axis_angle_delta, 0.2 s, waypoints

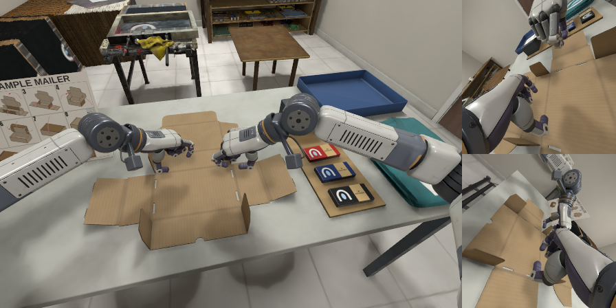R 501 -99 106, 16 14 -98, 19 97 17, 14, tips 17 26 105, 17 67 106, 6 43 73, -10 40 65, -21 39 58. L 576 42 73, 7 -15 -99, -43 89 -17, 38, tips 15 -11 113, 15 -84 115, 6 -44 74, -9 -40 66, -21 -39 59. Base. Head -12 46. Camera 129 -17 552, 68 -14 -72, -21 -98 0

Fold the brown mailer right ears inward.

right position: -5.1 -0.8 0.1; rotation: -0.72 -0.08 0.69 6.5; gripper: 1.3; thumb: 0.0 -0.1 0.1; index: 0.0 0.0 0.1; middle: 0.0 0.0 0.1; ring: -0.1 0.0 0.1; little: 0.0 0.0 0.1
left position: -2.6 -1.4 -0.9; rotation: 0.89 0.39 0.23 4.4; gripper: 4.3; thumb: 0.0 0.4 0.7; index: 0.0 -0.5 0.8; middle: 0.0 0.0 0.0; ring: 0.0 0.0 0.0; little: 0.0 0.0 -0.1
base: 0.0 0.0 0.0
